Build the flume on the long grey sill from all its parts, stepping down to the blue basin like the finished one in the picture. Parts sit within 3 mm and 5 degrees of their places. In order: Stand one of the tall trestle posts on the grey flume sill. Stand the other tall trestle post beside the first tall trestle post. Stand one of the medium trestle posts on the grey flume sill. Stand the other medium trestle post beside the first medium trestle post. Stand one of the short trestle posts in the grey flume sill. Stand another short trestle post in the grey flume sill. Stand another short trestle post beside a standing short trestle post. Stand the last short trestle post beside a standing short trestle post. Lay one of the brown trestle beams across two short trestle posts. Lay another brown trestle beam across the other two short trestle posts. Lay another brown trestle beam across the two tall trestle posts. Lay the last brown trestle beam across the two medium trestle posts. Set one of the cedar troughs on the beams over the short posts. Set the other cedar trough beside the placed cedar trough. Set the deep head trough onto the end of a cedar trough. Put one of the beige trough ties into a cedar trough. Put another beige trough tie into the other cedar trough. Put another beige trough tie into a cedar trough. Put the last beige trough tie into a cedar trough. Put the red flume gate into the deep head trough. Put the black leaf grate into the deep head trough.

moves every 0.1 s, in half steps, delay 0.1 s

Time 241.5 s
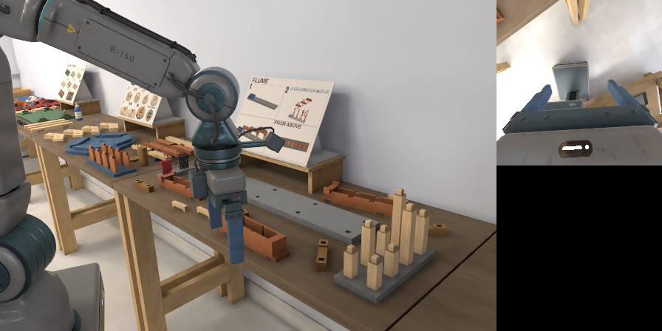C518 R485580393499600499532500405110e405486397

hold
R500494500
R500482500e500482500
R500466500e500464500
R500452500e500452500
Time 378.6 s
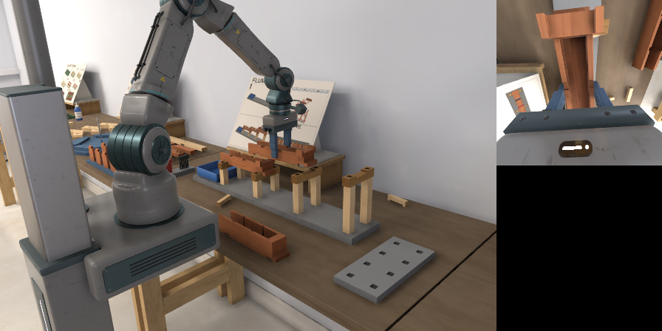C518 R521595554500600499427499432049e462481520

R507508496
R501502499500502500500
hold
hold
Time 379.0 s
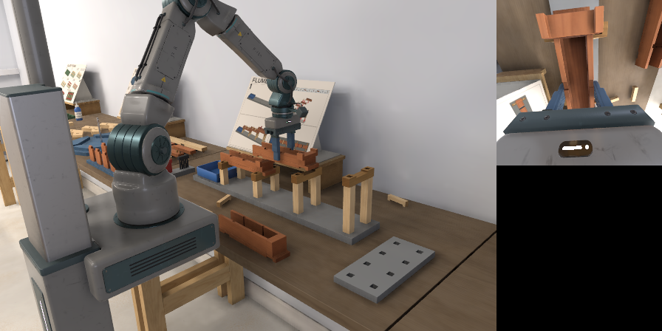C518 R522596553500600499424499434049e462482520

hold
hold
R500504500
R497508500
R497512500500502500500
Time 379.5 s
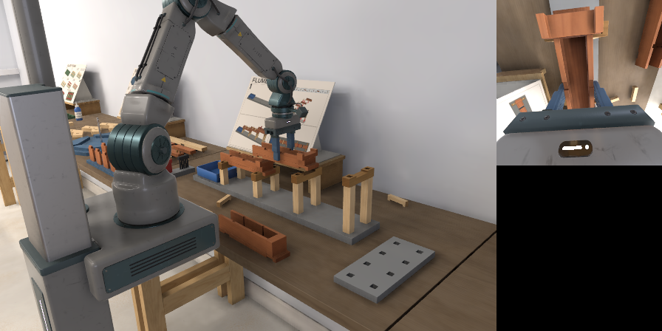C518 R522597553500600499425499434049e463482521

R497512500
R499512499
R500510500
R500510500
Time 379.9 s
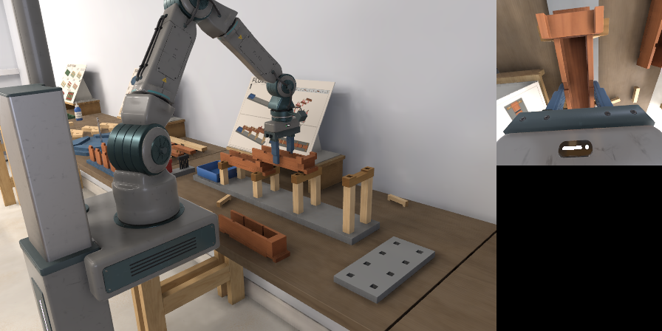C518 R522600553500600499424499435049e463483522

R500512500
R500512500
R500510500
hold
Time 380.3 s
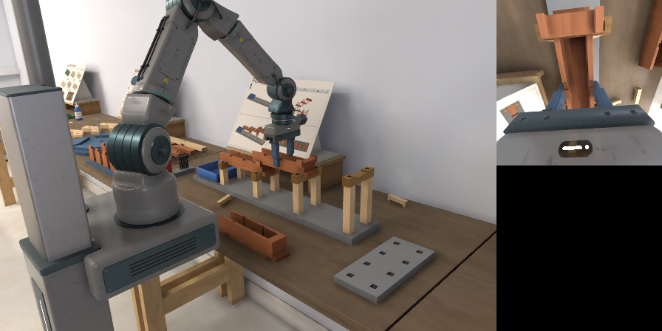C518 R522602553500600499424499435049e464484523

hold
hold
R500502500500500503510
hold
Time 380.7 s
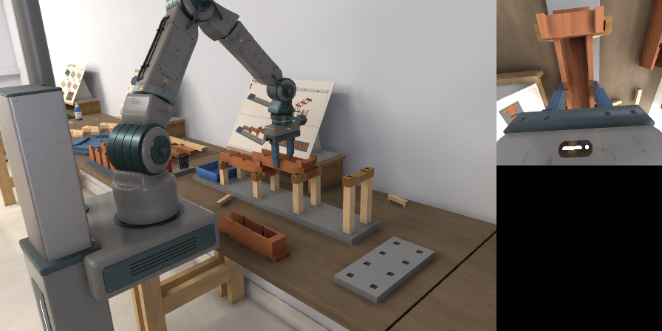C518 R521602553499600499424499435059e464484523

R501500499500500500500
R499480499
R499456499
R500420500
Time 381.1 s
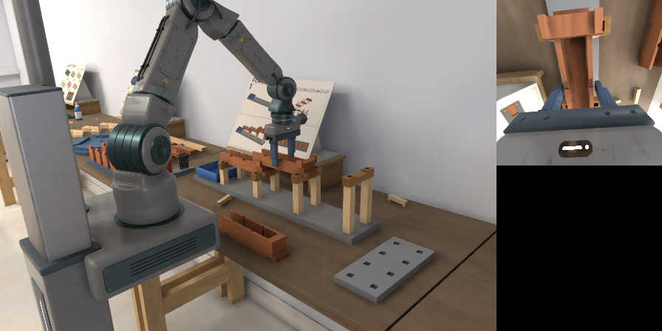C518 R521598553500600499424499435059e463483521

R500392497
R486394471504500504500
R468422432510500510500
R458462399515502514500
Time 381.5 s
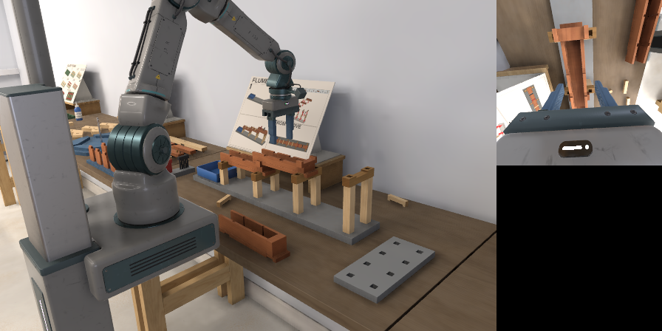C518 R519579547497600503424499435059e456474508

R452494385517502517506
R450530387517502517500
R452556391516502515500
R455572397515502514500
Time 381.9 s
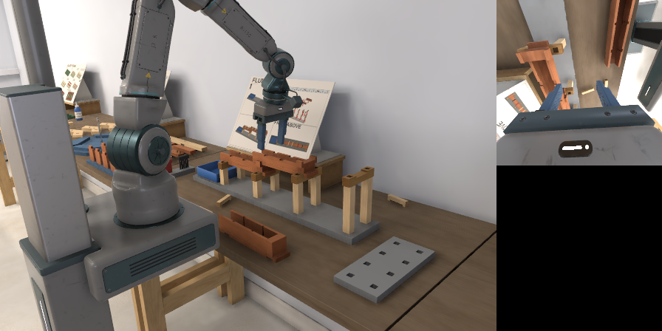C518 R508583525486598515423499436065e454468492

R456576398515502514500
R456576398516502512500
R456576398516500512500
R464586413512500511500
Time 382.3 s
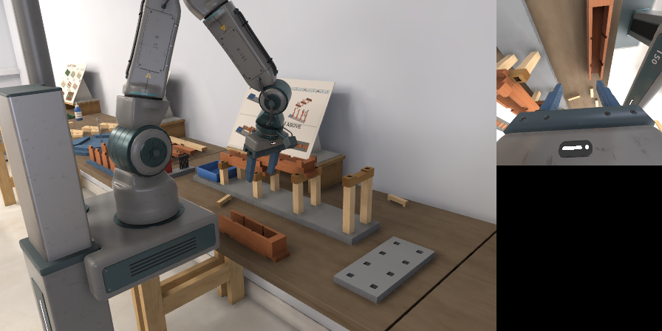C518 R499599504478594527422500437065e463470490

R474600434509500508500
R483594462504500504500
R491574483
R497546497
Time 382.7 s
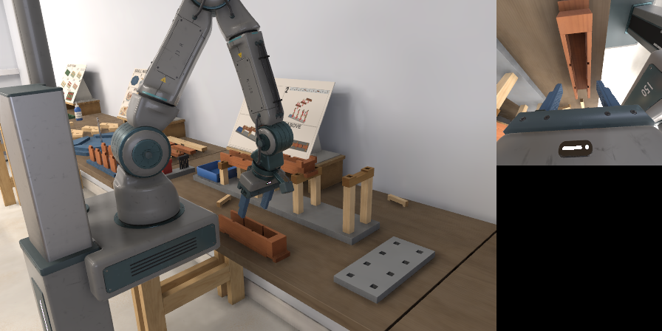C518 R495617495474591531422499437065e483480493

R501528501
R503514500500500500500
R501506499
R500502500
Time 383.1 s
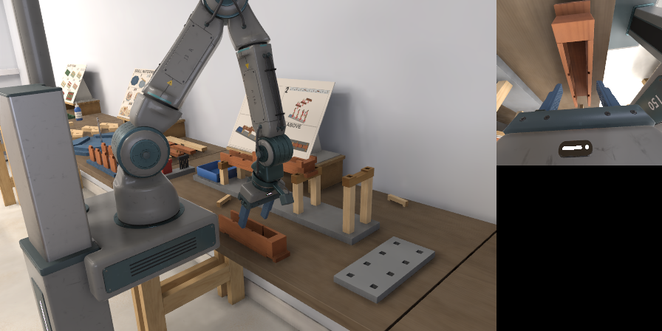C518 R495621495474591531422499437065e488483493

hold
hold
R496520502
R494538503e537530510
R496542504
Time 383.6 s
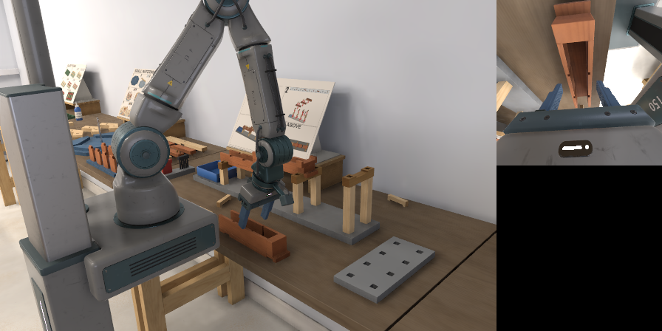C518 R494623495474591531422499437065e492486494

R499532501
R499520499
R500512500
hold
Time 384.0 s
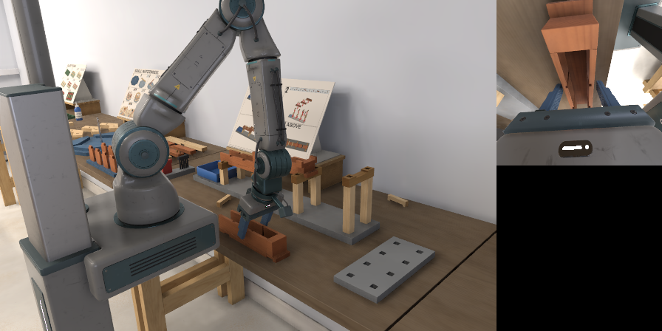C518 R494629496474591531422499437065e496490495

hold
hold
R500500500500500500472
R500500500
